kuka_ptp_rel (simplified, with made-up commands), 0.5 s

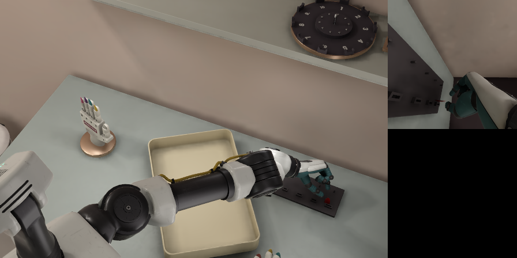R joints -63 68 65 31 -57 94, -120 -804 884, -69 -7 -72, -2 -99 12, 7, tips 15 31 125, 15 62 125, 6 44 74, -10 40 66, -22 39 59. Torso joints 446. Base. Camera -495 101 2290, 45 -44 -78, -71 -71 -1

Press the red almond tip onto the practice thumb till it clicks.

PTP_REL {A1 8.26, A2 -7.14, A3 -6.35, A4 -7.99, A5 1.23, A6 -4.37}
GRIP(0.0)
SET_thumb({thumb_x 0.0, thumb_y 7.2, thumb_z 0.0})
SET_index({index_x 0.3, index_y -4.7, index_z 0.9})
